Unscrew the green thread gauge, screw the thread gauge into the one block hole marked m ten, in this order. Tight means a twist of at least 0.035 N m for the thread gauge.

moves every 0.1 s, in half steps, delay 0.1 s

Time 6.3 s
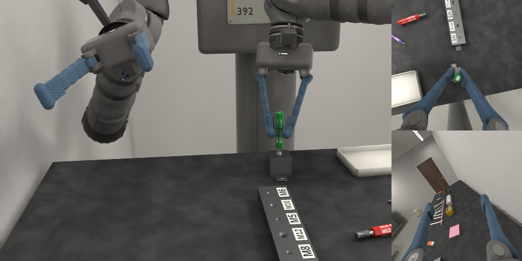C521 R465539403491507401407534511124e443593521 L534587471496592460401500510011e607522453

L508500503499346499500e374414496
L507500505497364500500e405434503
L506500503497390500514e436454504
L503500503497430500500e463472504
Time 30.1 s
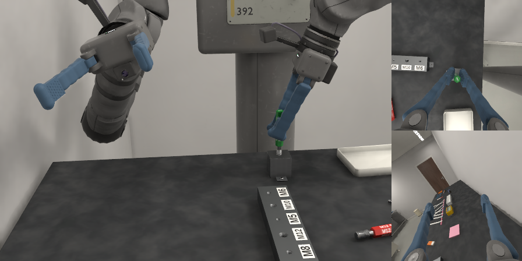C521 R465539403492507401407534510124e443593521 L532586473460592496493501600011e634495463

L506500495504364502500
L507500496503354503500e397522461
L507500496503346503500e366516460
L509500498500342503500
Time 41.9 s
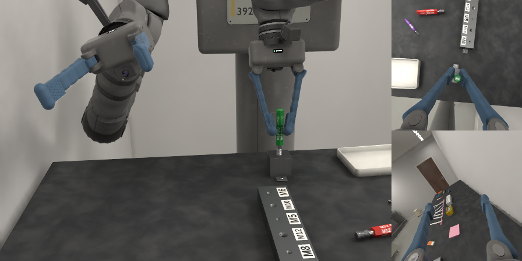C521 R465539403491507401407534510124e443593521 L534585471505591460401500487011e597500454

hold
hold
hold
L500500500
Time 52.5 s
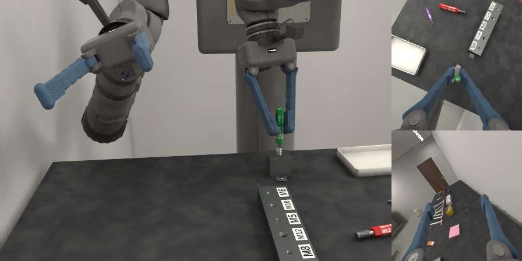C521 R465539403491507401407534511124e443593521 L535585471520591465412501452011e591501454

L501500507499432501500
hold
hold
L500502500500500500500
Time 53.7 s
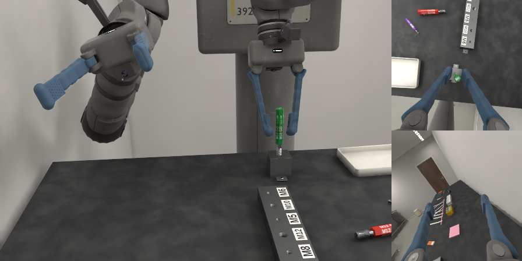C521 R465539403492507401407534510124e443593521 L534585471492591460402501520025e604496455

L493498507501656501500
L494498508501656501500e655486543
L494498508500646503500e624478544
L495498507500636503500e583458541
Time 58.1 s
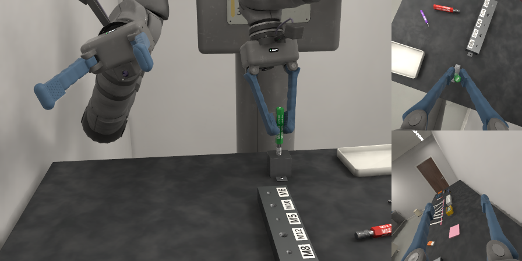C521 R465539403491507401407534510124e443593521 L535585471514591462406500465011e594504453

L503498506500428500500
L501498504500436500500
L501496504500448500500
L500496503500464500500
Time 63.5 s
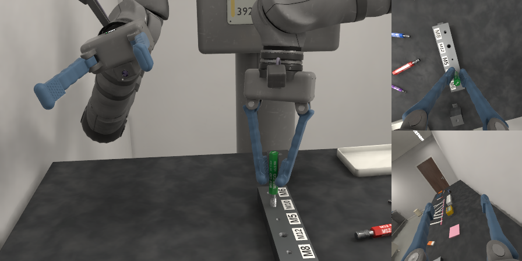C521 R465539403492507401407534510124e443593521 L524589429488597481415500553011e614511454

L495504507500632500500
L495504507500630500500
L497504508500630500500
L498504507499630501500
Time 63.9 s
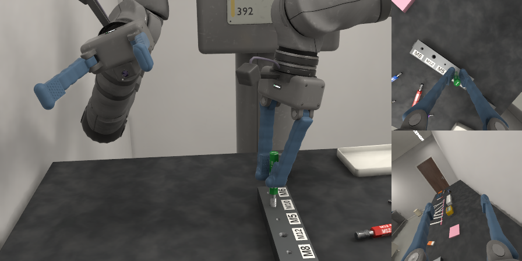C521 R465539403492507401407534510124e443593521 L523589430478597494469499595011e617510455

L500502508499632501500
L501502507499632501500
L504504507499632501500
L504504507499632501500
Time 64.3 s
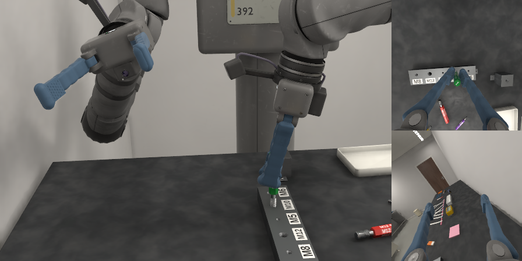C521 R465539403492507401407534510124e443593521 L523589432479597509537499593011e614509454

L505504506499632501500
L507502505500632500500
L507502505500628500500
L507500502500612500500
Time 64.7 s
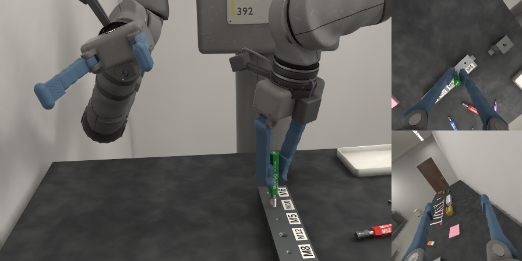C521 R465539403492507401407534510124e443593521 L524589433489597520588500548011e605506453

L506496500500590500500
L503496500500560500500
hold
hold
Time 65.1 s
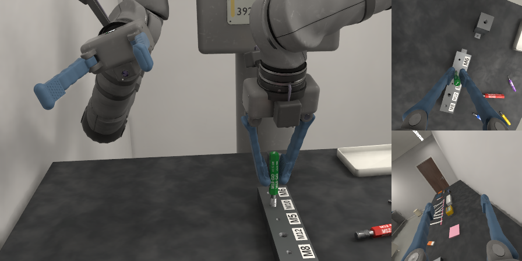C521 R465539403492507401407534510124e443593521 L525589433498597523599499511011e599504453

hold
hold
hold
L500496500499500501514
hold
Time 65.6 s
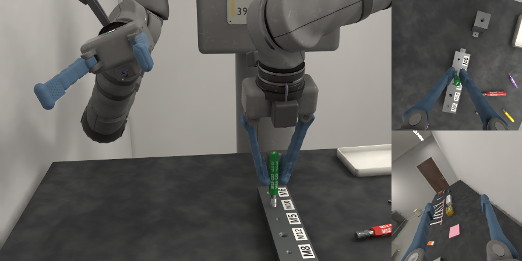C521 R465539403492507401407534510124e443593521 L525589433498597523600499509011e599504453

hold
hold
hold
hold
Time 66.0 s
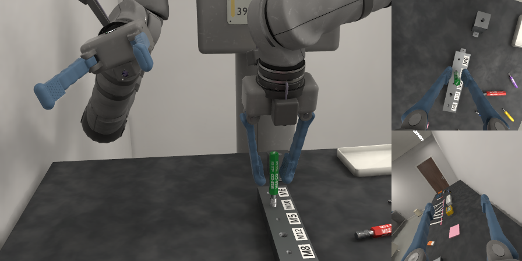C521 R465539403492507401407534510124e443593521 L525588433498597522600500509025e599504453

L500502500501496499500
L499500499503472500500
L496500498503442500500
L494500497504404502500
L494502497506376503500
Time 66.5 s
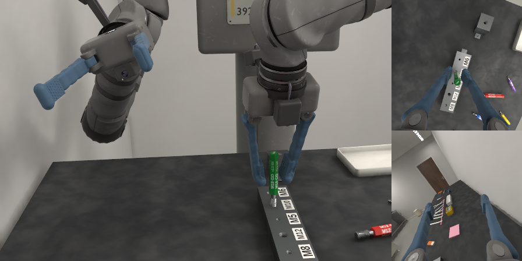C521 R465539403492507401407534510124e443593521 L525588433494597523597500525025e602505453

L495502494504356504500
L495500494505348506500
L495500494504346507500
L496498493502348509500e574532513
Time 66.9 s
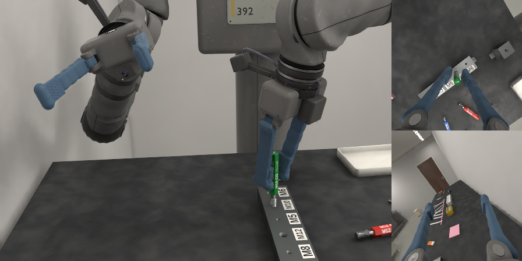C521 R465539403492507401407534510124e443593521 L524589432479597514555500583025e615509454

L498498491501348510500e560532513
L500500492501350510500e542528510
L502498490498350510500e518518505
L503500492497350508500
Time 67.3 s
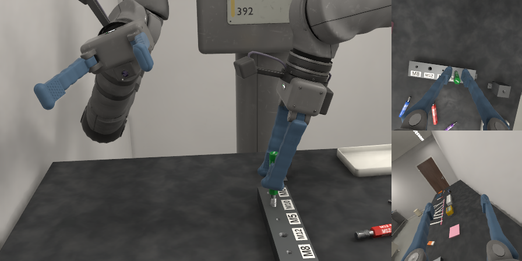C521 R465539403492507401407534510124e443593521 L524589431471596493479500598025e623513456

L505498493495348507500
L503498494494346505500
L506498495493342504500
L507500496491342502500
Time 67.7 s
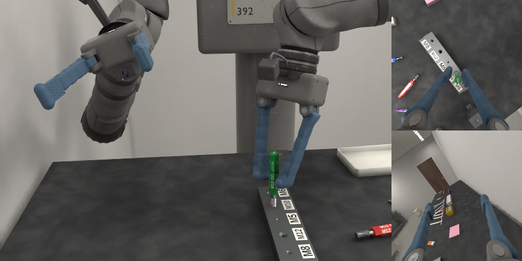C521 R465539403492507401407534510124e443593521 L524589430483594472416500554025e616514455

L509500498490342501500
L508500500492342500500
L507498505492342497500e374490496
L507498507493342495500
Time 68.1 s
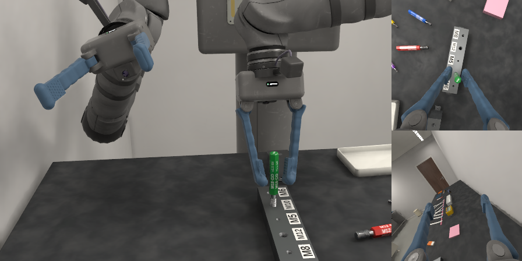C521 R465539403491507401407534510124e443593521 L526589429509593465404500474025e600514453

L505498506493358493500
L504498507495382494475
L503500506496420496500
L500500506497454497500e469496504
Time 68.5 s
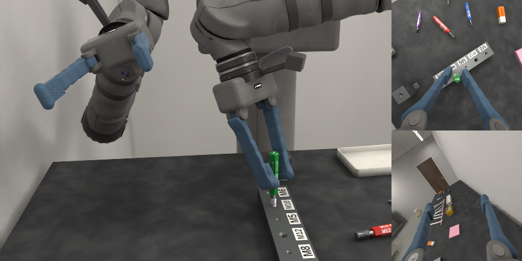C521 R465539403491507401407534511124e443593521 L527589430534592478446500416025e586514454

L500500503
hold
hold
hold
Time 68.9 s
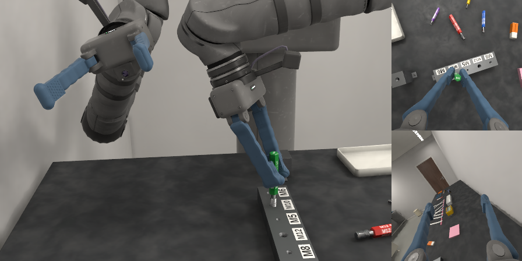C521 R465539403492507401407534510124e443593521 L527589430537591483458500409011e583513454

L499500499500520500500
L499500499500548500500
L499500496500586500500
L496500496500618500500
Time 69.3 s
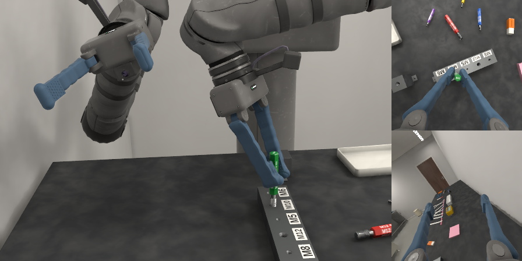C521 R465539403492507401407534510124e443593521 L526589430533591476442499419011e586512453

L495500494501638499500
L493500495501650499500
L492500497501654499500
L492500500501656499500
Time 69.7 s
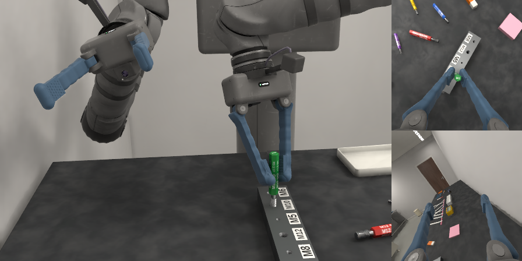C521 R465539403492507401407534510124e443593521 L525589429507591460402499481011e602510453

L493500501499656499500
L491500502499656499500
L493500504497652500500
L494500505500646500500e580498522
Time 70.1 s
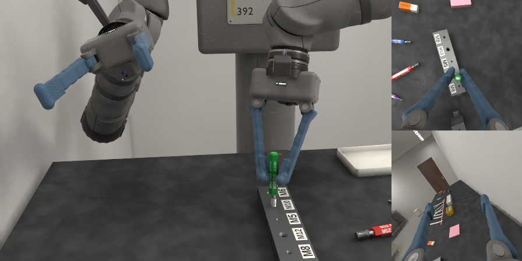C521 R465539403492507401407534510124e443593521 L524589430476592468419500559011e621511456

L495500507499640501500e554494518
L497500506499632501500
L498500507497626503500
L500500506499624501500
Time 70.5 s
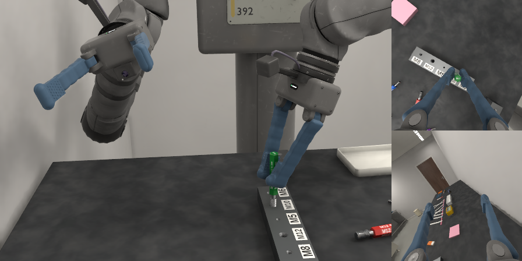C521 R465539403492507401407534510124e443593521 L524589431461592492478499598011e628510458

L501500507499624501500
L501500507499626501500
L503500506499628501500
L505500506500632503500
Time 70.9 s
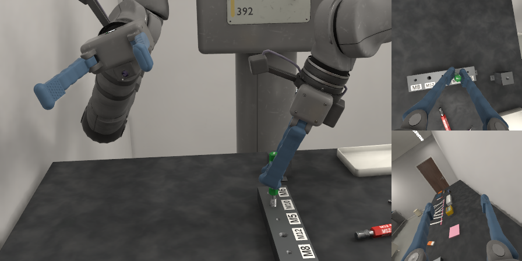C521 R465539403492507401407534510124e443593521 L524589432464592518543499590011e621511456

L505500506500638503500
L507500505501640501500
L506500503500628500500
L506500500500606500514
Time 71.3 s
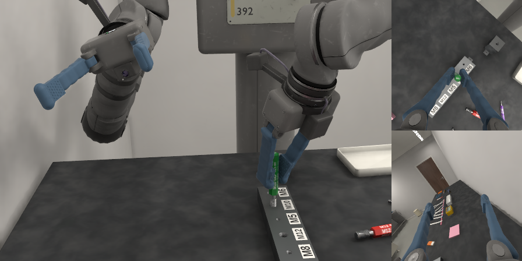C521 R465539403491507401407534511124e443593521 L525589433485591538592499539011e602509453

L503500500499572501500
hold
hold
L500500500
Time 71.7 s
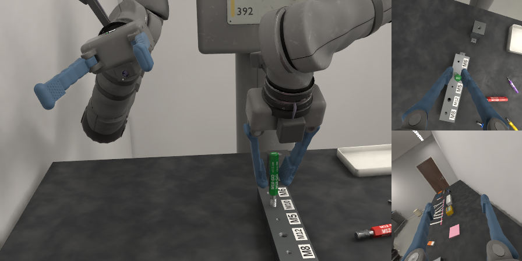C521 R465539403492507401407534510124e443593521 L525589433496591540600500510025e593508453

hold
hold
hold
L500500500500472500500
L497500500500442500500
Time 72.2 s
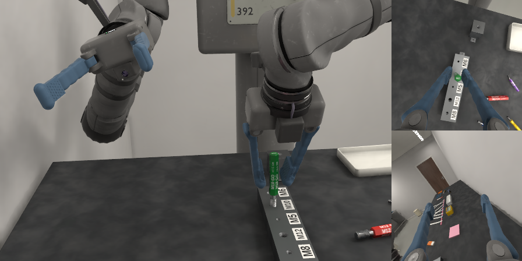C521 R465539403492507401407534510124e443593521 L525589433496592540599500511025e594508453

L496502498500404500500
L494500497501380501500
L493498495501366501500
L495498494501362501500
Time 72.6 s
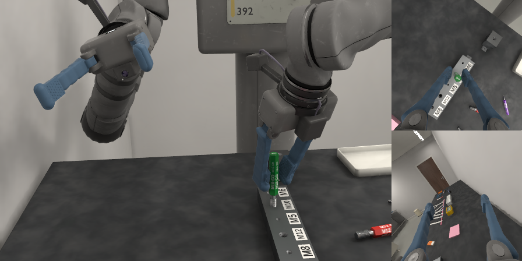C521 R465539403492507401407534510124e443593521 L524589432476592532579500561025e610511454

L495498494501362501500
L495496494500366503500
L497496494500370503500
L497496494500372503500e549492515
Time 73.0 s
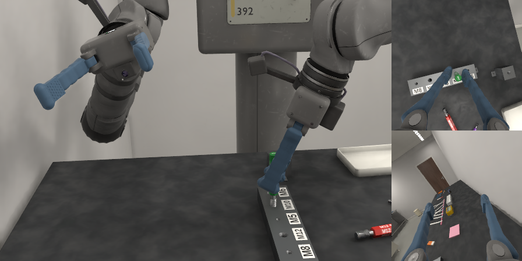C521 R465539403492507401407534510124e443593521 L524589431462592508520500598025e624511457

L499498496501374504500
L499500496500372503500
L502498496500368503500
L503498494500362503500
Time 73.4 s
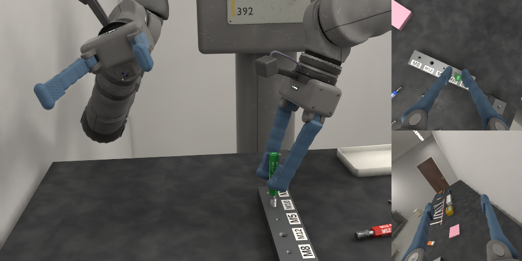C521 R465539403492507401407534510124e443593521 L524589430465592482455500589025e627510457

L505498493499354501500
L505498493499348501500
L506498495497344500500
L507496496497342500500
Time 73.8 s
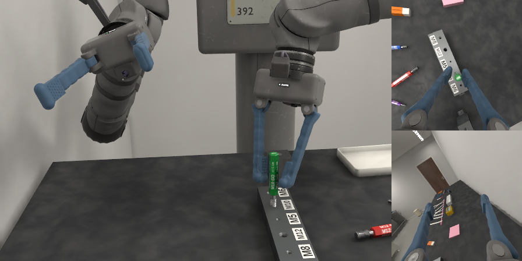C521 R465539403492507401407534510124e443593521 L525589430486592463406499533025e615509454

L507498499499342499500
L507498502499342499500
L508500506499342499500
L507498507500350497500
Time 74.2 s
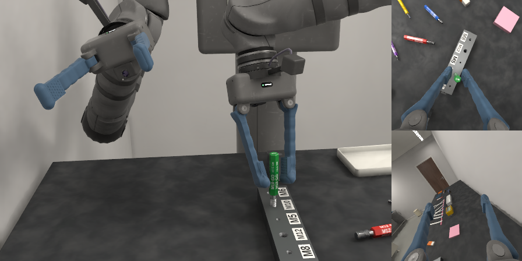C521 R465539403491507401407534511124e443593521 L526589429518592465412499452025e595510453

L505498509500372497500
L502498509500402497475
L501500507499440499500
hold
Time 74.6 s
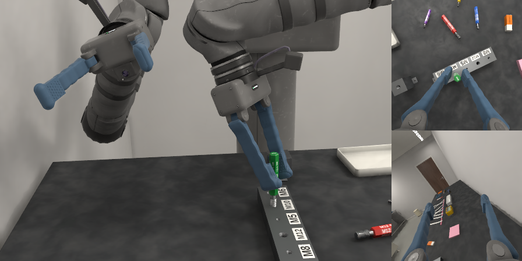C521 R465539403491507401407534510124e443593521 L527589430536591481454500411025e584512454

hold
L500500500
hold
hold
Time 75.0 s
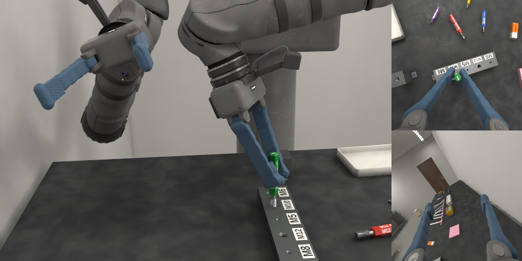C521 R465539403492507401407534510124e443593521 L527589430537591483458500409011e583512454

hold
L500500500500510500500
L499500499500536500500
L497500497500570500500
L496500496500606500500
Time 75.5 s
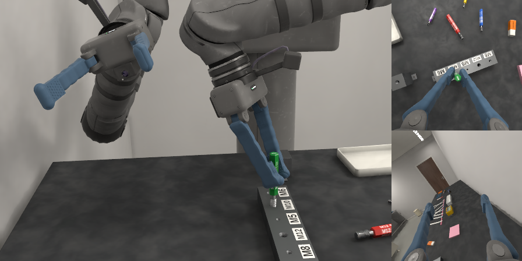C521 R465539403492507401407534510124e443593521 L527589430534591477446499416011e585511454

L495500494501632499500
L493500495501646499500
L492500497501652499500
L492500500501654499500
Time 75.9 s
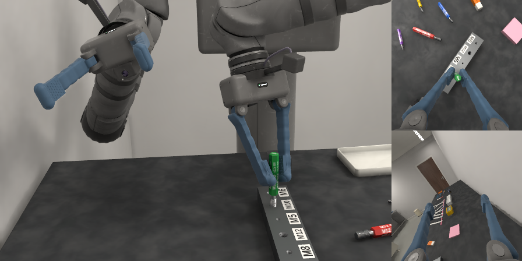C521 R465539403492507401407534510124e443593521 L526589429510591461404499473011e600508453

L492500500500656497500
L491500502499656499500
L493500504499654499500
L494500505499646501500e591502523
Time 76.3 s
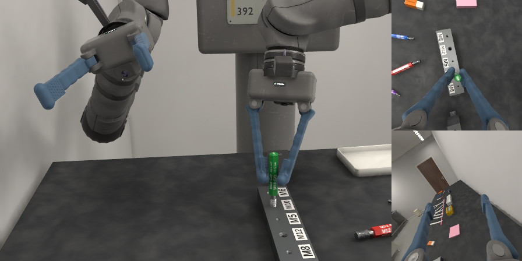C521 R465539403492507401407534510124e443593521 L524589430479592466415500552011e619509455

L495500507499638501500e563492519
L495500507499630501500
L498500507499626501500
L498500507499624501500
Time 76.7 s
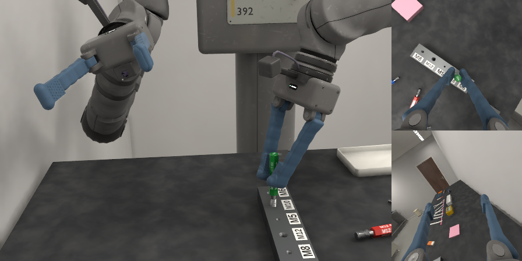C521 R465539403492507401407534510124e443593521 L524589431462592489470499595011e627509458

L500500506499622501500
L501500507499624501500
L503500506499626501500
L503500506500630503500
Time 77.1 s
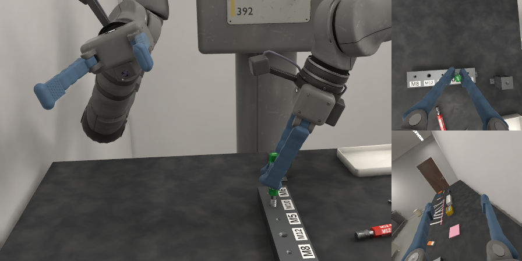C521 R465539403492507401407534510124e443593521 L524589432463592514535499594011e622510456

L505500506500636503500
L505500506500642503500
L507500505500636503500
L506500503500618500500
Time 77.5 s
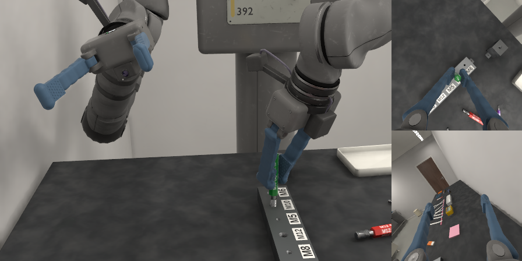C521 R465539403491507401407534510124e443593521 L524589432481591536588500547011e605509453

L504500502500588500514
L503500500500554500500
hold
hold
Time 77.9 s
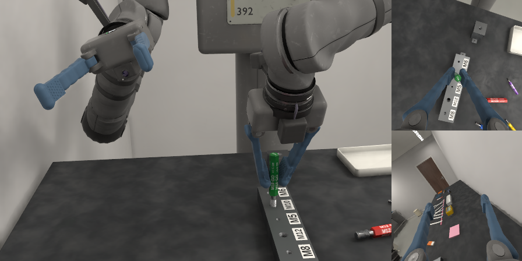C521 R465539403492507401407534510124e443593521 L525589433496591541599500510011e593508453

hold
hold
L499500499500488500500
L497500500500462500500
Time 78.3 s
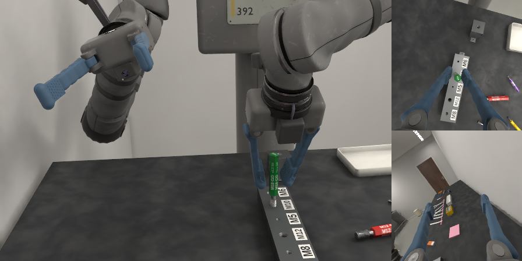C521 R465539403492507401407534510124e443593521 L525589433496591540600500510025e593508453

L496500498500428500500
L496500498500394500500
L494500497500372500500
L493498495501364501500
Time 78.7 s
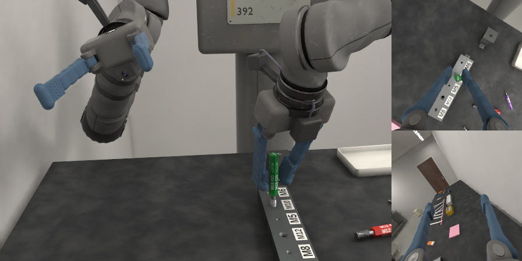C521 R465539403492507401407534510124e443593521 L524590432480592534585499552025e606510453

L495498494500362503500
L495496494500366503500
L496496496500370503500
L496496496501376504500
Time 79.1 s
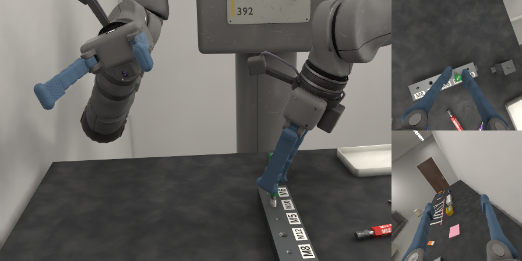C521 R465539403492507401407534510124e443593521 L524589431463592512530500595025e623511456

L499498496501378504500
L500498494501378504500
L500498494501376501500e496488498
L503498494501372501500
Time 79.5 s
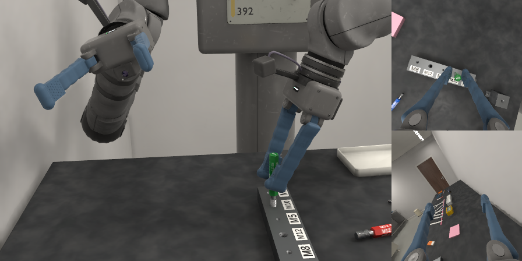C521 R465539403492507401407534510124e443593521 L524589430462592487467500595025e627508458

L503500494500366500500
L503498494499358501500
L505498493497350500500
L506498495497344500500
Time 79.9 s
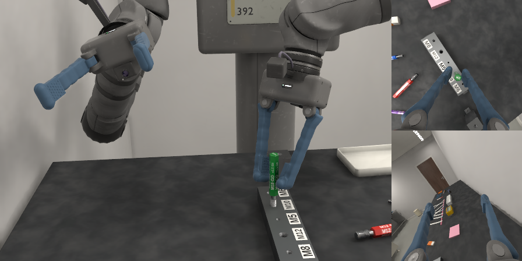C521 R465539403492507401407534510124e443593521 L524589430480592466413500550025e618508455

L507498496497342500500
L508500500499340499500
L508500503499340499500
L508500506500340497500
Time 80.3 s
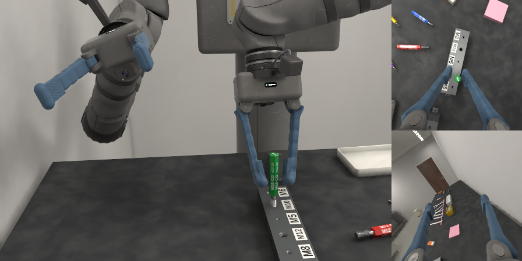C521 R465539403491507401407534510124e443593521 L526589429512592462405499469025e599508453

L505498509500352497500
L504498510500376497500
L502500509499408499475
L503500506499444499500
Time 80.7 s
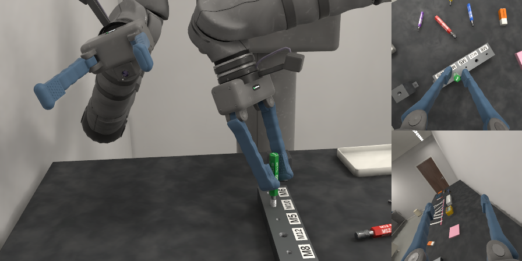C521 R465539403491507401407534511124e443593521 L527589430534592479448500415025e585511454

hold
hold
hold
hold
